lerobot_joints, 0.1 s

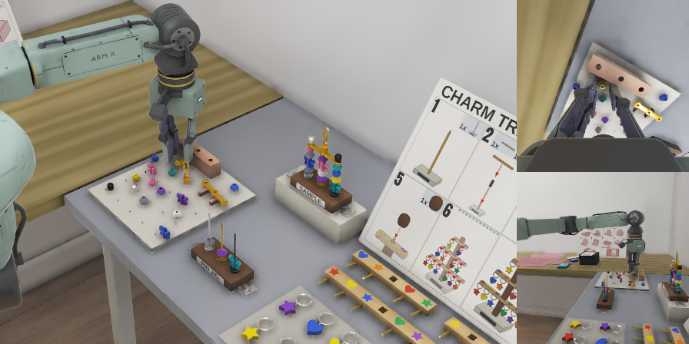R joints -57 93 87 87 -93 -93 -43, 779 133 44, 0 0 -100, 22 -98 0, 21. Torso joints 611. Base. Camera -168 -657 935, 67 43 -61, 56 -83 2
{"j1.pos": -57.2, "j2.pos": 92.8, "j3.pos": 87.2, "j4.pos": 87.3, "j5.pos": -92.6, "j6.pos": -92.9, "j7.pos": -42.8, "grip.pos": 18, "t1.pos": 611.4, "forward.pos": 0.0, "left.pos": 0.0, "turn_left.pos": 0.0}

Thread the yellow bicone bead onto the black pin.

{"j1.pos": -57.3, "j2.pos": 91.6, "j3.pos": 87.9, "j4.pos": 87.6, "j5.pos": -91.5, "j6.pos": -92.1, "j7.pos": -43.0, "grip.pos": 18, "t1.pos": 611.5, "forward.pos": -0.2, "left.pos": 0.0, "turn_left.pos": 0.0}
